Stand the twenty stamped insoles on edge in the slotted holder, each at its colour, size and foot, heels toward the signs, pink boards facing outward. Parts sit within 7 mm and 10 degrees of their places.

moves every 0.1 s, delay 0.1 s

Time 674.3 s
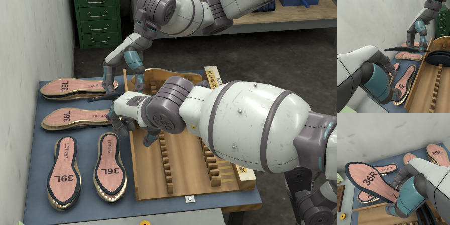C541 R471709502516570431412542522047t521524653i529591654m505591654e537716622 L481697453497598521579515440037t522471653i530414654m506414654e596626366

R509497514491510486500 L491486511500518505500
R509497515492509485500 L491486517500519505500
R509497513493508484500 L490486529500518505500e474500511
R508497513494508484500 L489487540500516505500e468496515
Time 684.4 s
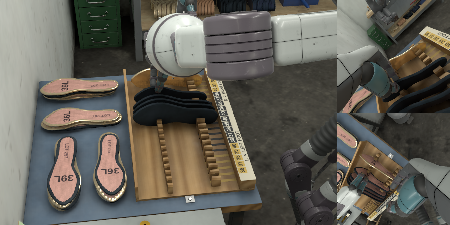C541 R515703580513526404487596524037t521529653i530586655m506587654e601709679 L491730542486599500505501400002t521455653i529432654m506433654e529618424

R491498505499487515500 Li500499500m500499500
R491498505499487515500
R491498505500488515500 Lt500500499i500499500m500498500
R491498505500488515500 Lt500501500i500499500
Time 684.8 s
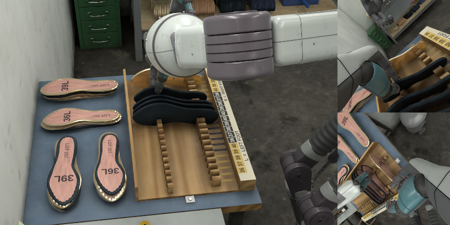C541 R512703582524528407466592519037t521529653i530586655m506587654e600710679 L491730542486599500505501400006t521457653i529430655m506432655e529618424

R492498505499487515500 Lt500505500i500494500m500495500
R492498505499487515500 L500497500t500508500i500490500m500490500
R492498504499488515500 L500484500t500510500i500489500m500487500
R492498504500488516500 L498470501t500510500i500489500m500487500e506486494
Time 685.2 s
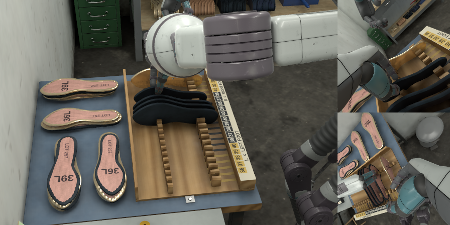C541 R509702584534533412444582509037t521529653i530586655m506587654e599711677 L491730542487599500505501400016t521462653i529425655m506427654e529618424

R493498504500488516500 L493460502500500499500t500510500i500489500m500488500e507484493
R493498505499488515500 L486460505t500510500i500489500m500489500e504490497
R492498505499488515500 L471477511501499497500t500511500i500489500m500489500e495510506
R491499505500487515500e494507493 L457497516501499496500t501511500i500489500m500489500e487527515
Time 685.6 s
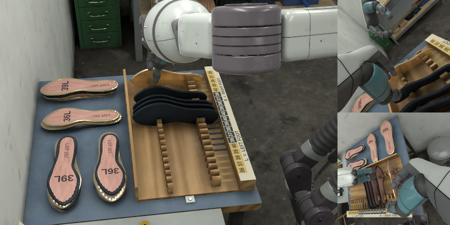C541 R506701586541541418426568497037t521529653i530586655m506587654e598713676 L488715543487599500505501400043t521474653i529410655m506410655e531613422

R491498504500487515500 L448510518501499496500t501512500i500489500m500489500e482536524
R491499504499488514500 L447513518501499497500t500510500i500491500m500491500e483536526
R492497504499488515500 L448511518501499498500t500505500e484534530
R494497504499487515500 L450511518501498498500e485533533
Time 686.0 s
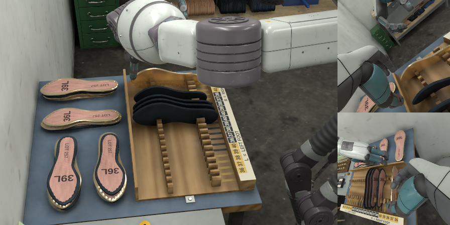C541 R503701588546549426416550482037t521529653i530586655m506587654e595715673 L469716549493600502506502400071t521488653i529397655m505397655e525626430

R494497504500487515500 L449511519501498498500e486531538
R493498505500488515500 L450513518501498498500e487530541
R492498505499488515500 L454518516501499498500e489529542
R493498505499488515500 L462525513501499499500e492529540
